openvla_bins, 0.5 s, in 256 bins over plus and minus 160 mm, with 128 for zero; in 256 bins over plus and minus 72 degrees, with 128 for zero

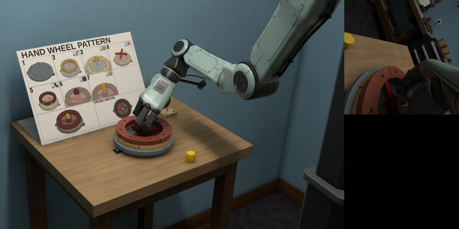R -84 35 1666, -41 74 53, -38 38 -84, 43, tips 19 25 149, 31 86 150, 8 87 150, -13 49 72. Base. Camera 854, 6 -89 -45

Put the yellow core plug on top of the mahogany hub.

129 117 121 128 128 128 98 128 128 128 128 128 128 128 128 128 128 128 131 128 128 128
